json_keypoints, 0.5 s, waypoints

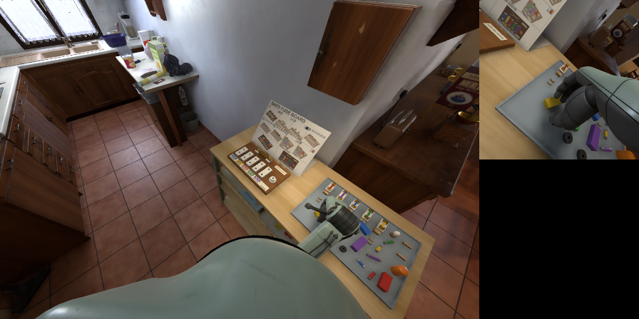R 493 -244 893, 0 0 -100, 93 -37 0, 38, tips 19 28 149, 31 85 150, 8 84 150, -14 49 79. Base. Camera 103 24 1614, 62 21 -76, 32 -95 0
{"arm": {"points": [492.0, -245.0, 1013.3, 465.7, -233.9, 893.2, 519.3, -255.1, 893.4], "thumb": [19.4, 27.7, 148.6], "index": [30.8, 84.5, 149.7], "middle": [8.3, 84.3, 150.0], "ring": [-13.8, 49.0, 79.2]}, "base": [0.0, 0.0, 0.000]}

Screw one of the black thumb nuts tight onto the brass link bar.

{"arm": {"points": [387.3, -360.0, 997.3, 359.6, -351.4, 877.3, 415.0, -368.9, 877.3], "thumb": [19.3, 27.0, 148.9], "middle": [8.2, 84.2, 150.0], "ring": [-13.8, 48.9, 79.3]}}
